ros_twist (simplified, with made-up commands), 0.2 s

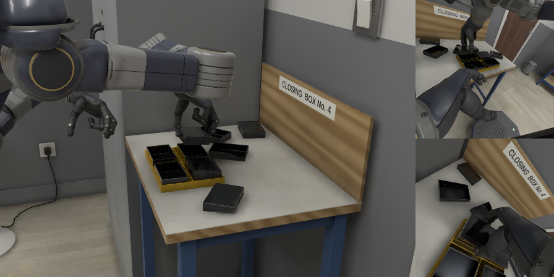R 490 79 78, -12 -5 -99, 97 -21 -11, 62, tips 15 8 124, 24 84 125, 7 84 125, -10 43 56, -22 42 51. L 244 198 81, -38 -69 -62, -88 48 0, 77, tips 15 -1 124, 24 -92 125, 6 -92 125, -10 -40 66, -21 -39 60. Base. Camera -38 -952 514, 45 81 -37, 88 -48 1

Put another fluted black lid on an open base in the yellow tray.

right_twist: {linear: {x: 0.009, y: 0.003, z: -0.055}, angular: {x: 0.01, y: -0.07, z: 0.04}}
right_gripper: {position: 0.047}
right_thumb: {thumb_x: 0.000, thumb_y: 0.000, thumb_z: 0.000}
right_index: {index_x: 0.000, index_y: 0.000, index_z: 0.000}
right_middle: {middle_x: 0.000, middle_y: 0.000, middle_z: 0.000}
right_ring: {ring_x: 0.000, ring_y: 0.000, ring_z: 0.000}
right_little: {little_x: 0.000, little_y: 0.000, little_z: 0.000}
left_twist: {linear: {x: 0.000, y: 0.000, z: 0.000}, angular: {x: 0.00, y: 0.00, z: 0.00}}
left_gripper: {position: 0.077}
left_thumb: {thumb_x: 0.000, thumb_y: 0.000, thumb_z: 0.000}
left_index: {index_x: 0.000, index_y: 0.000, index_z: 0.000}
left_middle: {middle_x: 0.000, middle_y: 0.000, middle_z: 0.000}
left_ring: {ring_x: 0.000, ring_y: 0.000, ring_z: 0.000}
left_little: {little_x: 0.000, little_y: 0.000, little_z: 0.000}
cmd_vel: {linear: {x: 0.000, y: 0.000}, angular: {z: 0.00}}
